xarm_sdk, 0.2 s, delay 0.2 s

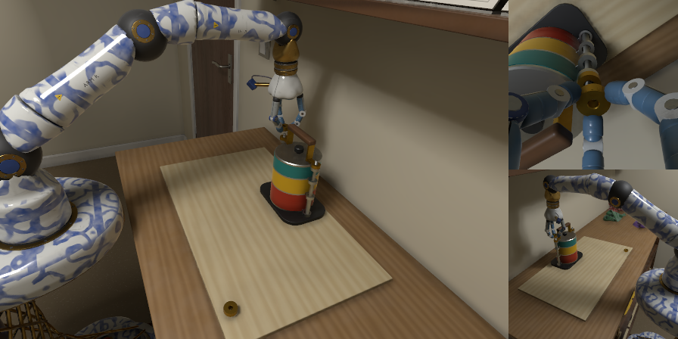R 688 34 226, 10 0 -100, 92 39 9, 22, tips 0 -20 147, 17 9 146, -16 9 147. Base. Camera 242 -639 589, 39 74 -54, 90 -44 5
arm.set_servo_cartesian([688.1, 33.7, 225.8, 174.7, 2.1, 112.8])
arm.set_gripper_position(134)
arm.move_thumb(0.0, -19.8, 146.8)
arm.move_index(16.9, 9.3, 146.4)
arm.move_middle(-16.1, 9.2, 146.7)
base.move(0.0, 0.0, 0.0)

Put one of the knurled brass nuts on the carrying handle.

arm.set_servo_cartesian([688.6, 31.0, 225.6, 174.3, 2.4, 112.8])
arm.set_gripper_position(46)
arm.move_thumb(0.0, -15.8, 144.7)
arm.move_index(11.4, 5.8, 144.0)
arm.move_middle(-10.6, 5.7, 144.3)
